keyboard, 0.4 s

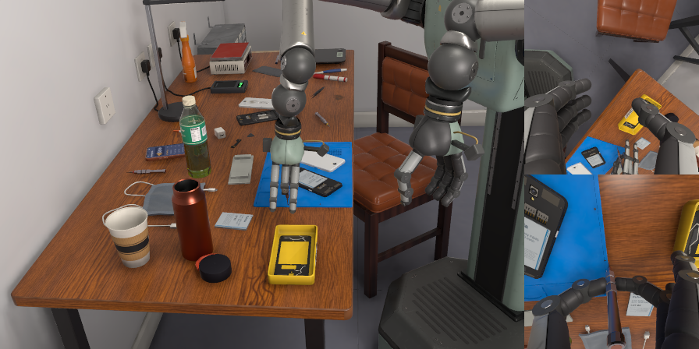R 1 711 1171, -8 100 1, -14 0 -99, 5, tips 0 -13 129, 23 81 144, 0 10 131, -23 81 144. L 245 554 861, -16 98 -8, -90 -18 -40, 52, tips 0 36 145, 23 -34 146, 0 -34 146, -23 -34 146. Base. Camera 770, -4 49 87, 100 8 0

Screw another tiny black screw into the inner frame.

R> r2 s1 x5 L> x1
